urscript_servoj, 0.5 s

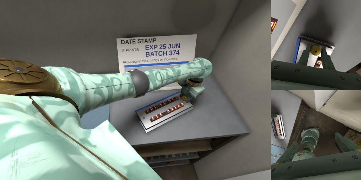R joints 141 44 -112 98 -98 120 -172, 428 -242 484, 2 0 -100, 0 -100 0, 110. L joints 55 8 -42 48 70 -107 46, 572 170 49, -1 0 -100, -21 -98 0, 33. Torso joints 408. Base. Head 46 51. Camera 97 55 620, 44 46 -77, 72 -70 0
servoj([2.4550, 0.7714, -1.9602, 1.7027, -1.7176, 2.0947, -2.9994]) # right
rq_move(0) # right
servoj([0.9675, 0.1427, -0.7359, 0.8318, 1.2277, -1.8749, 0.7970]) # left
rq_move(179) # left
set_torso([0.408])
set_base([0.000, 0.000, 0.0000])
set_head([0.8020, 0.8852])

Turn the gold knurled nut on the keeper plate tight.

servoj([0.9291, 0.0935, -0.5826, 0.8317, 1.1082, -1.9270, 1.9744]) # left
set_base([0.000, 0.000, 0.0001])
